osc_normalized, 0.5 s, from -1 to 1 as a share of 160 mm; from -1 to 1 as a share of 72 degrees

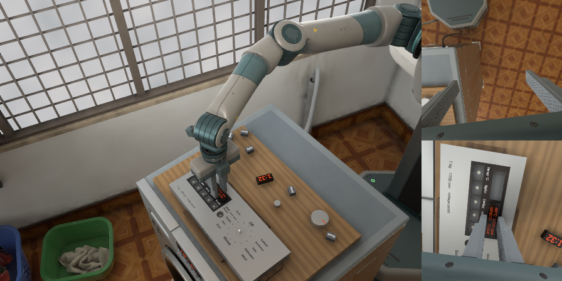R 804 -285 69, 0 0 -100, -100 9 0, 20. L 509 262 268, 0 0 -100, 0 100 0, 128. Camera 1179 242 1049, -37 -53 -76, -76 64 -8

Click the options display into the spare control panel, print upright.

[-0.004, 0.000, -0.069, 0.000, 0.000, 0.000, 1.00, -0.003, 0.000, 0.001, 0.000, 0.000, 0.000, -1.00]
